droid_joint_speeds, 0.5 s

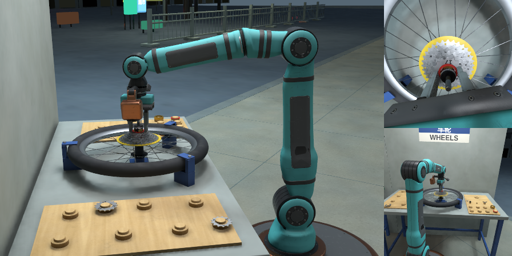R joints 19 -2 104 0 78 -87, 602 -184 139, 0 1 -100, -93 38 1, 43. Camera 884 1357 601, -29 -92 -28, -95 30 0

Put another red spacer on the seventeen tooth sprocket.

[0.00, -0.01, 0.01, 0.00, -0.02, 0.00, 0.49]
